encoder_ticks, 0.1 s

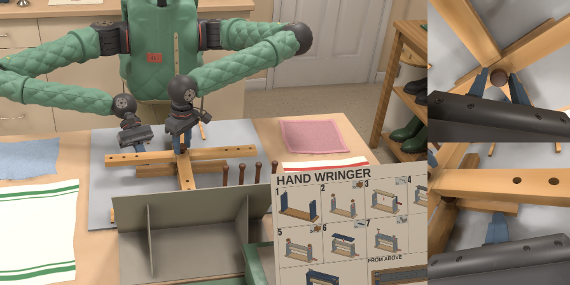R joints 94 51 -96 123 -134 59 66, 785 -118 26, 72 27 -64, 36 -93 0, 0. L joints 112 24 -105 89 -70 85 106, 822 2 105, 0 0 -100, 69 -72 0, 40. Torso joints 501. Base. Camera 2182 -135 1060, -81 14 -56, 15 99 3
3122,2625,959,3452,522,2721,2798,0,3321,2319,858,3065,1247,3013,3253,40,501,0,0,2048

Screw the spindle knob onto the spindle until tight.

3123,2625,960,3452,523,2721,2798,0,3349,2311,818,3064,1276,2988,3561,40,500,0,0,2048
